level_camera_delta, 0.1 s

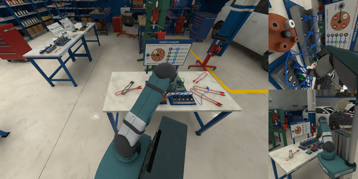R 398 686 636, 65 76 3, -3 -2 100, 13, tips 15 27 124, 15 67 125, 7 44 74. Base. Head -65 46. Camera 1626, 0 72 69, 100 0 0

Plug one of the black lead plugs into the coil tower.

R491492504500499502501t499500500i500500500m500500500
